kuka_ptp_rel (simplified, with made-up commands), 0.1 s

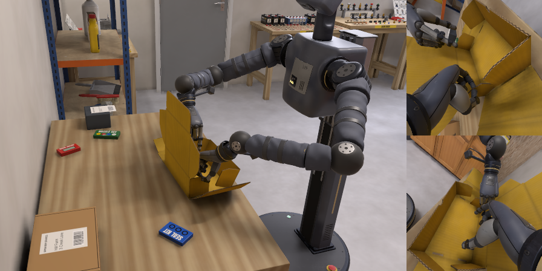R joints 62 23 -63 84 86 -71 -39, 535 1 124, 0 3 -100, 0 100 3, 55, tips 15 -1 125, 15 94 126, 6 43 74, -10 40 65, -21 39 59. L joints 52 51 -69 103 62 -40 -38, 569 169 62, 47 10 -88, -21 98 0, 0, tips 17 -37 106, 19 -51 107, 6 -45 62, -10 -43 56, -22 -41 51. Torso joints 680. Base. Camera 928 1199 778, -30 -84 -45, -95 32 4

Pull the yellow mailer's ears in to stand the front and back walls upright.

R: PTP_REL {A1 -2.24, A2 2.65, A3 2.01, A4 1.99, A5 1.58, A6 1.79, A7 -0.10}
R: GRIP(62.8)
R: SET_thumb({thumb_x 0.0, thumb_y -1.2, thumb_z -0.3})
R: SET_index({index_x 0.0, index_y 1.1, index_z -0.3})
